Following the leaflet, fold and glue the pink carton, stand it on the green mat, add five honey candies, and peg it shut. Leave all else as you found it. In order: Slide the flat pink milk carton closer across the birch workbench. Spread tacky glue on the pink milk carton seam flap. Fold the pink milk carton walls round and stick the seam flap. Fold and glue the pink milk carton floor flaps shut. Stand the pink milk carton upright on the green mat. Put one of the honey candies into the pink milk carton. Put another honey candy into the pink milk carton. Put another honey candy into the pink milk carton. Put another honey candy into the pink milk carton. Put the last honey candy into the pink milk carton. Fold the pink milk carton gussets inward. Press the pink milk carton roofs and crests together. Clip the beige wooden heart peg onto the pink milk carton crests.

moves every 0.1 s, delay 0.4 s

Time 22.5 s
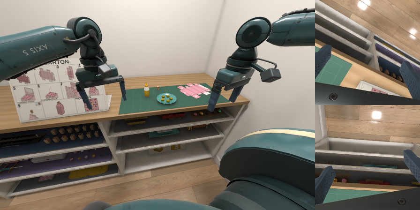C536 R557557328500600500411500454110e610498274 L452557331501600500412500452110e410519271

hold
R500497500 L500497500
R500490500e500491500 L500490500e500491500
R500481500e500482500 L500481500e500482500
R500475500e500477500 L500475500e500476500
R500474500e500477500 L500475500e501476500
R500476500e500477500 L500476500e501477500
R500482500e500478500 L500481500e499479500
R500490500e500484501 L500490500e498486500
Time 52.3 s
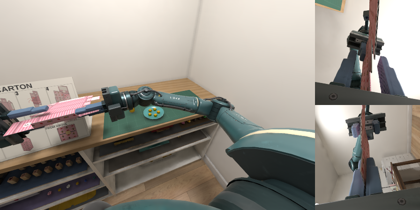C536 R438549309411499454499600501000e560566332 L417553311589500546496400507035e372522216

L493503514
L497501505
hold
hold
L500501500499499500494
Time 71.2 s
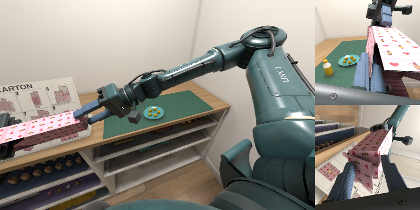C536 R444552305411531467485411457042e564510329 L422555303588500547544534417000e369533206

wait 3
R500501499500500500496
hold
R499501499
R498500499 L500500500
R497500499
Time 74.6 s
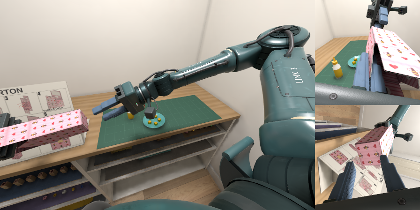C536 R454552310411531467485411457039e574510328 L422555303588501547544534417000e370533207

B509489506
hold
hold
hold
hold
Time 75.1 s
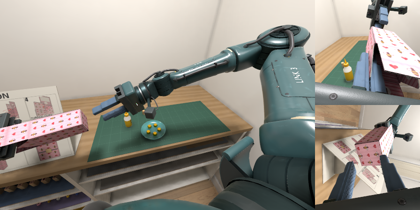C536 R454552310411531467485411457039e573510325 L422555303588501547544534417000e369533206

hold
hold
R501501500503499500489 L501501502501498500500
R508508504515493498500 L507504510503490501500
R516515507529487497500 L514507519505481503500
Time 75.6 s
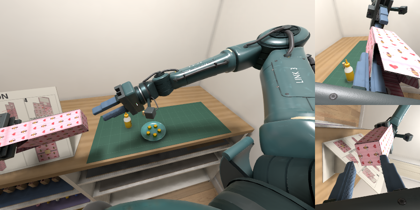C536 R454552310411531467485411457039e573510326 L422555303588500547544534417000e369533206

R521518510536483496500 L519511523504478510500e500498497
R522519511537482496500 L520513524501480518500e502487509
R522519511536480496500e501486491 L520514523499485525500e504475517
R521519511534478496500e504497496 L518515521498489528500e507467525
R522519512533477495500e507506501 L516515518498492530500e512460530
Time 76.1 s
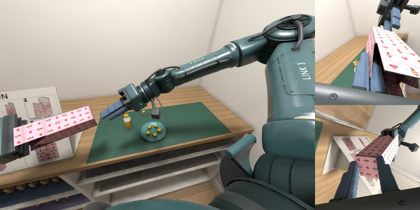C536 R459557312417545467492431428028e573503322 L427558310576503565558541430000e369534205

R522518512532475494500e508512504 L515515516497494532500
R522518512531473493500e508517507 L514515513496497533500e523453535
R522518512529472493500e508522509 L511514512495499533500e530452536
R522517512527470493500e506522509 L509513509494502533500e540448536
R522517512525470492500e501513506 L508512508492504531500e550446534
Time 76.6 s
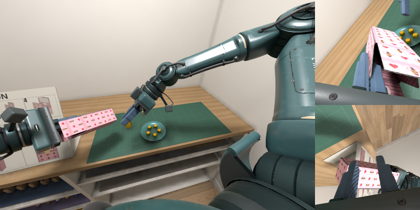C536 R470566317432568472520480404028e575501320 L436565319555533576547563438000e371522214

R519514511520473493500e498503503 L507510506491505526500e555450529
R516511508516477494500 L506508504492505520500e559456523
R514510507513479494500 L505507502492505517500e560464519
R514510506512479493500 L503506503492505516500e544479516
R513510507511479493500 L504506503490506515500e515499514
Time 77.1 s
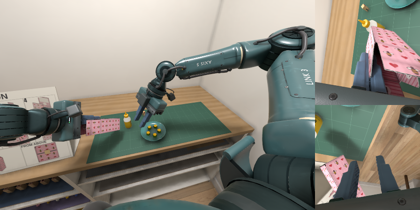C536 R481575324456588481570520431028e578511324 L441572325526568568501570429000e395491235

R513510507510479493500 L505508501489506514500e493514515
R514510507510477493500 L507509501487507514500e489519518
R518512509511471490500 L508508502484509515500e497520524
R522515511512466488500e494509507 L510509502479511514500e506521529
R523515512512463487500 L511510501476512510500e509523532
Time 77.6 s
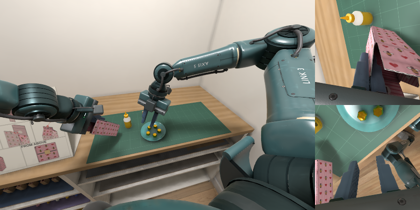C536 R488580327471595487590522463028e576510324 L443575326512582556477557421000e411482242

R520513511509469489500 L512511500475512505500e510527532
R511507506505482493500 L512510499475512501500e511530532
L510508499478511499500
L506503499487506499500
L502501499496502500500
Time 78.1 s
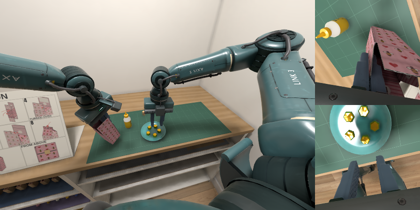C536 R498587333495600498597506522028e573512326 L448580327499597523453520414000e411493255

hold
hold
R490515501 L500512500
R483528502 L501522500
R486524501 L500523500
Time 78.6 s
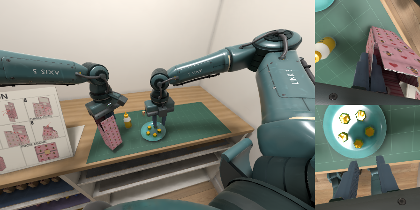C536 R500588334499600500595501531028e572512327 L451583327502600498443500418000e415503266

R495509501500501500500 L500514501500500501514
L501506499
R500500500
hold
L499496500
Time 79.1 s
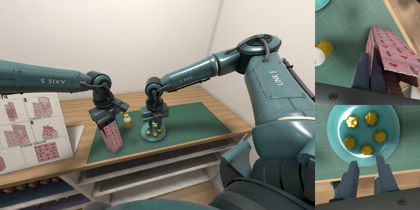C536 R495596334499600500595501531028e566515330 L452590327501600499443500418000e415506268

L500476500
L501454499501499499540e501478487
L500446496502497498540
L498453491503494496540
L492469484507487491540
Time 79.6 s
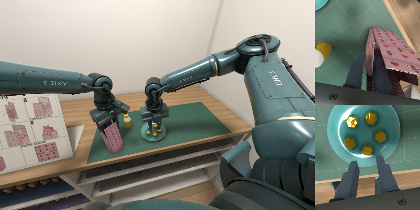C536 R495596334499600500595501530028e565515330 L452588326500600498443499418014e415505267

L486483478511481486536
L483492474513477482500e455488447
L483497473514475481500
L486501475513475479500
L488504478511476478500e462513450
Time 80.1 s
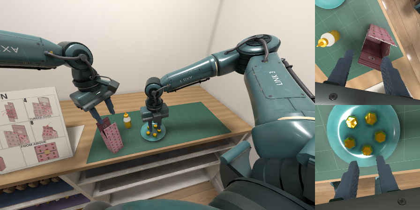C536 R495596334499600500595501530028e565515330 L450568322509599507455511411049e410496257

L490508483510478476500e460528456
L492512486509479475500e461541461
L493517490508480473500e464549466
L495520493507481472500e470553470
L498524497506483471500e476555477
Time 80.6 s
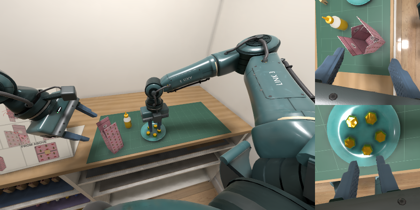C536 R495596334499600500595501530028e565515330 L442567309533586539506540408072e389495230

L500526499506485471500e483556482
L501524501504488475500e489549488
L503520502503492480500e494543494
L503518504503494482500e496543495
L503519504502495483500
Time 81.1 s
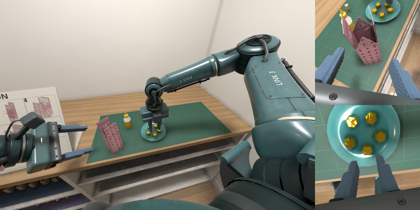C536 R495596334499600500595501530028e565515330 L440577305552557564555535424072e372519213

L502520504502494483500
L502520504502494483500
L501522503502494482500
L501518503502495484500
L500510502
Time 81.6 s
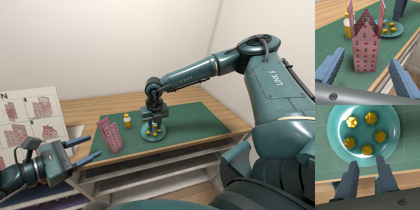C536 R495596334499600500595501530028e565515330 L441587307558533574574515435072e368543208

hold
L500500500500500500500
hold
R500505500 L504500504
R500516500 L512501515500501500500
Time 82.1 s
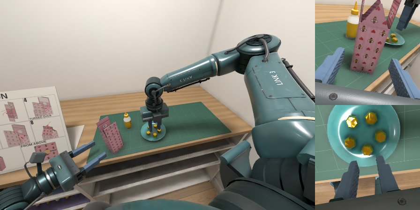C536 R495596334499600500595501530028e565515330 L441595308558517580581499441072e371562205

R501526501e498519507 L520503526
R501530501e499523508 L522503531500502500500
R501525500500500500487 L519503525500502500478
R499514500 L510500514500501500500
hold
hold
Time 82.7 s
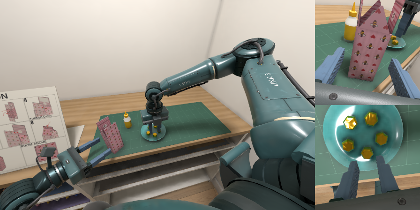C536 R495602334499600500595501530028e565518332 L446596314559517579580499440072e373568210

hold
L500501500
hold
hold
R500493500
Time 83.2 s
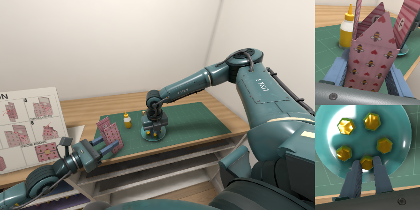C536 R495609334499600500595501530018e564523333 L451596321560517578579499439051e376573217

R499475500500499500500
R493459498500497500500
R482453494500492500500
R470453491500487500500
R463453488500484500500
R460453487500483500500e465478496
R458456486500483500500e462479494
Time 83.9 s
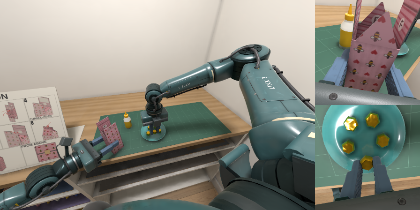C536 R494600334499600500595501532018e565519332 L451596321560517578579499439051e376574217

R456462486500483500500e460484494
R454471485499483500500e456490494
R451480485499484500500e453494492
R449488484500485500500
R456493486500487501500
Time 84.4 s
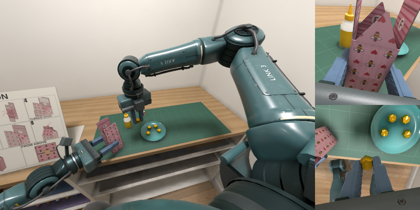C536 R476575328499600501583500556018e550509330 L451596321560517578579499439051e376574217

R475497492500493501500
hold
hold
hold
hold
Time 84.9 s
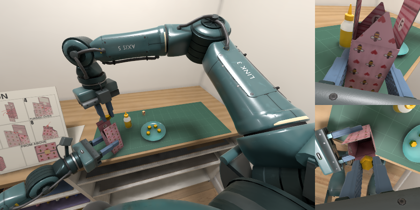C536 R451565320499600500564500577018e526506325 L451596321560517578579499439051e376574217

R501517501
R501534501
R501544501
R501540501500500500507
R501526501
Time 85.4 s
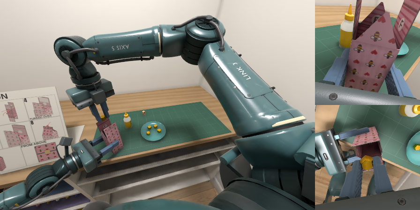C536 R449565319499600500562501578018e525506325 L451596321560517578579499439051e376574217

hold
R500501500
R500496500
R501476501
R505456503500500500504
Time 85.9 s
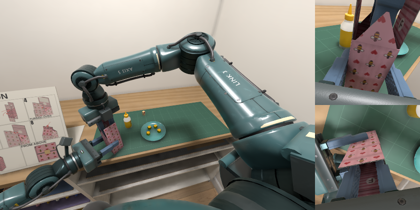C536 R450582320499600500562501578025e524514328 L451596321560517578579499439051e376574217

R520458509500499500500
R538475517500498500500e539488504
R553494525500497500500e553496507
R559506528500497500500
R558518526500497499500
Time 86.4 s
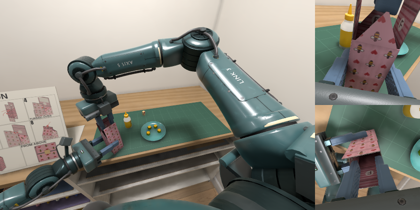C536 R451573320499600500562501578029e525510327 L451596321560517578579499439051e376574217

R553527524500497499500
R547538521500496499500
R542546519
R539550517500497499500
R535548515500497500500e528521498
